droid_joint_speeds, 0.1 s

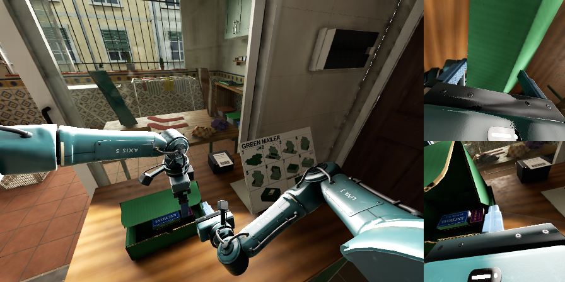R joints 66 41 -118 121 -24 -87 113, 461 -148 97, 95 0 -31, 1 -100 1, 0. L joints 106 -2 -114 77 -71 70 -16, 465 -66 178, 5 0 -100, 100 1 5, 110. Torso joints 408. Base. Camera 113 -34 581, 81 -32 -50, -37 -93 0

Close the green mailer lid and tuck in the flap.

[-0.08, -0.03, -0.01, -0.11, -0.06, 0.03, 0.05, 1.00, -0.23, -0.20, 0.19, -0.87, 0.52, 0.72, -0.59, 0.00, 0.001, 0.000, 0.000, 0.00]
